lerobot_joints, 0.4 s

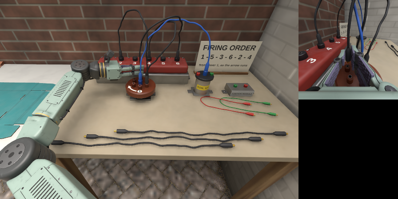R joints -67 84 78 74 21 65 76, 843 86 976, 35 -93 -12, -93 -36 1, 14. Torso joints 562. Base. Camera 241 5 1301, 76 4 -64, 6 -100 0
{"j1.pos": -66.8, "j2.pos": 84.3, "j3.pos": 78.4, "j4.pos": 74.1, "j5.pos": 20.9, "j6.pos": 65.1, "j7.pos": 75.7, "grip.pos": 12, "t1.pos": 561.7, "forward.pos": 0.0, "left.pos": 0.0, "turn_left.pos": 0.0}

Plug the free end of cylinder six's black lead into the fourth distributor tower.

{"j1.pos": -57.4, "j2.pos": 85.4, "j3.pos": 76.8, "j4.pos": 57.3, "j5.pos": 18.9, "j6.pos": 83.2, "j7.pos": 80.0, "grip.pos": 0, "t1.pos": 561.6, "forward.pos": 0.1, "left.pos": 0.0, "turn_left.pos": 0.0}
